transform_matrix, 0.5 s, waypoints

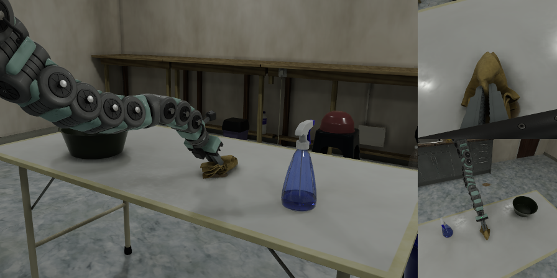R 877 -28 34, 71 0 -71, 0 -100 0, 9. Camera -207 -721 453, 80 54 -25, 56 -83 1
matrix: 0.709 -0.002 0.706 0.877 -0.001 -1.000 -0.002 -0.028 0.706 0.000 -0.709 0.034; gripper: 0.009

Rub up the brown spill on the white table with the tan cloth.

matrix: 0.715 -0.004 0.700 0.876 -0.004 -1.000 -0.001 -0.029 0.700 -0.003 -0.715 0.029; gripper: 0.005
